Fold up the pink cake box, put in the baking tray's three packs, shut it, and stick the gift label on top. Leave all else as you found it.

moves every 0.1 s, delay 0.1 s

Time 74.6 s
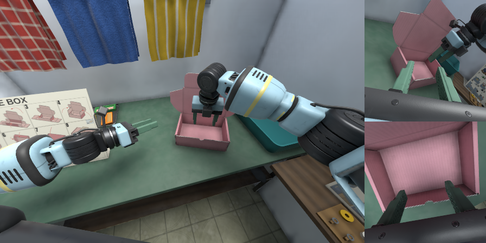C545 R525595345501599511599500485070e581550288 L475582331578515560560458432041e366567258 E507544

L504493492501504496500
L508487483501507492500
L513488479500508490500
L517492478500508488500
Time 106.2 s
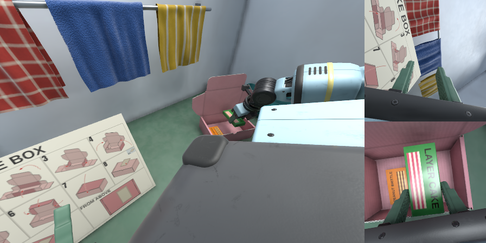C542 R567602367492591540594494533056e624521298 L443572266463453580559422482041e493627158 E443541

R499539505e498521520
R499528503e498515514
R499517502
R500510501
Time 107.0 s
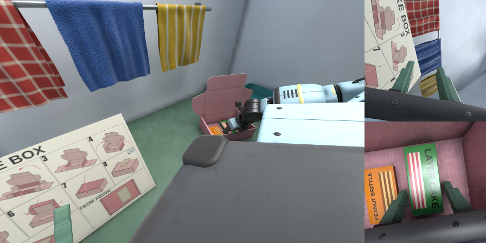C542 R567622370493591540595494532068e622530308 L444572266463453580559422482041e492627157 E443541

hold
hold
R500483498
R501465497e504484482
R501457496e504481479
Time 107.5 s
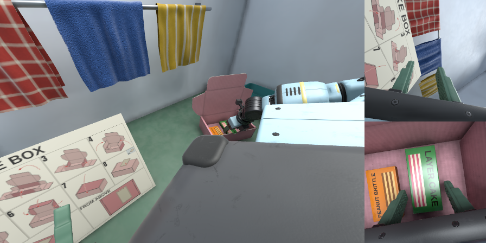C542 R567617369493591540595494532068e622528307 L444572266463453580559422482041e492627157 E443541

R497459496500498500500e502482482
R479469495500487500500e499487493
R459480493500474501500e496495507
R449488493500468501500e494501518
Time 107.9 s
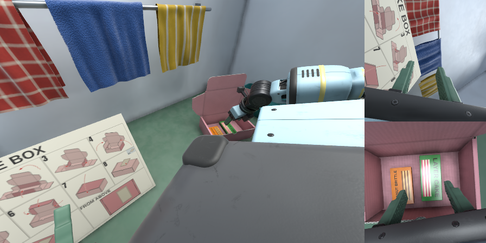C542 R561602367487591539590494544068e623521300 L443572266463453580559422482041e493627157 E443541

R447493492501467501500e492504524
R446497491501467501500e489508529
R446499490500468501500e487511533
R446502490500469501500e483515537
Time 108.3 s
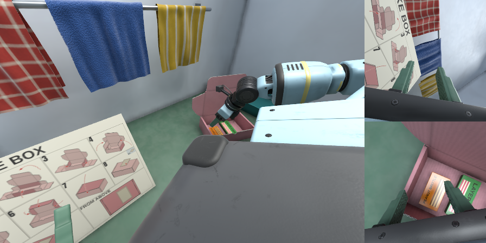C542 R538599363470591529558494581068e619523310 L443572266463453580559422482041e493627157 E443541

R447504490500469501500e481517538
R447505489500470501500
R448506489500471501500
R449508489500473501500
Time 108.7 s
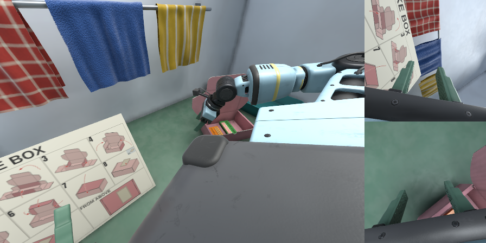C542 R515600358459590512516494599068e610530327 L443572266463453580559422482041e493627157 E443541

R449509489499474501500
R449509489499475501500
R449509489500476501503
R450509489500478502500
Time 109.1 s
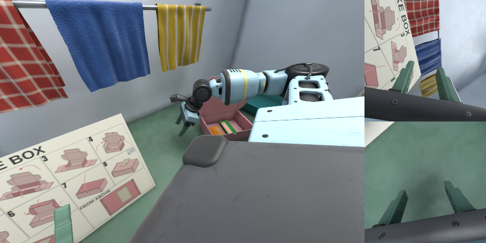C542 R493604353457590495477495597070e594541343 L443572266463453580559422482041e493627157 E443541

R450509489499480501500
R450509489499481501500
R450509489499483501500e448522515
R450508489500485501500
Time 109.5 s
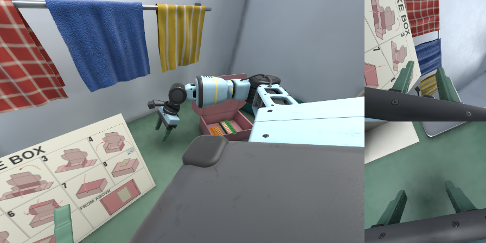C542 R471608348459589480449495586071e573553353 L443572266463453580559422482041e493627157 E443541

R450506489500487501500
R450506489499489501500
R450506490499491501500
R450506490500493501500
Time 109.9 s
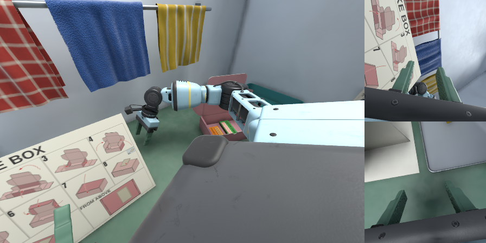C542 R449611343463588472434496575071e550561356 L444572266463453580559422482041e493627157 E443541

R450506489500494501500
R450506489499495501500e448505489
R450506490499496501500
R449506490500496501500
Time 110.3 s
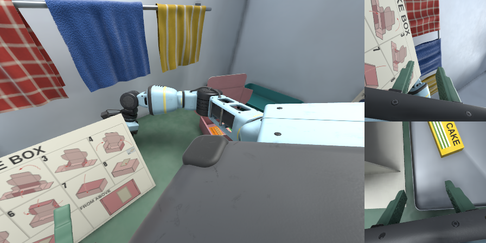C542 R428614338465587467427496568071e527566352 L443572266463453580559422482041e493627157 E443541

R450507489500496501500
R452507490500496501500
R455508491500496501500
R470506494
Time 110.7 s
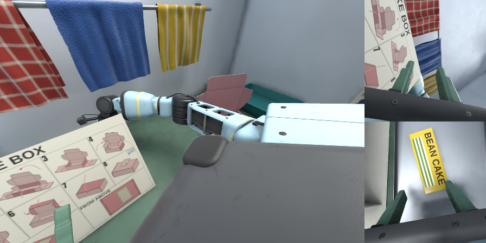C542 R407617334466587464423497563071e504567342 L443572266463453580559422482041e493627157 E443541

R488502498
hold
R501499501500500500500
R500500500
